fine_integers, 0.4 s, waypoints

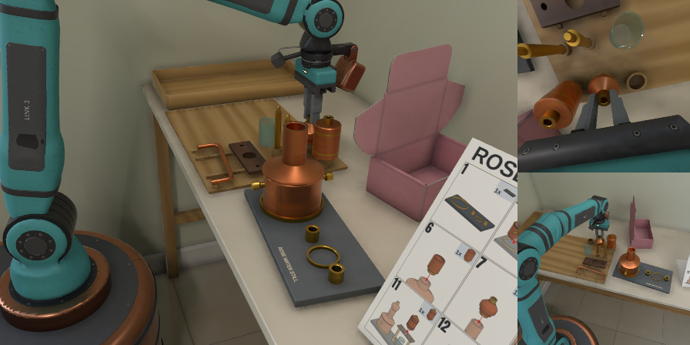R 686 -23 92, 0 0 -100, -13 99 0, 21. Camera 324 -1004 531, 21 84 -49, 97 -23 2
68628,-2349,9233,2123,-31341,-50,2137

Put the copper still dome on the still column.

67682,-4162,19499,1987,-31334,-49,19
